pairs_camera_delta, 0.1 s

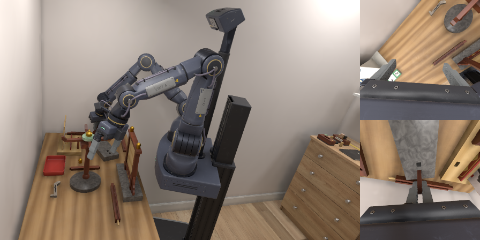R -510 47 1503, -41 71 58, -75 10 -65, 9. L -276 116 883, -44 87 24, 38 -6 92, 110. Base. Camera 817, 20 -90 -39

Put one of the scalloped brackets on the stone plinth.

R: position x=-1 y=+5 z=+2 rotation rx=-0.1 ry=+0.1 rz=-0.1 grip=-9 | L: position x=+0 y=+0 z=+0 rotation rx=+0.0 ry=+0.0 rz=+0.0 | base forward=+0 left=+0 turn_left=+0.0
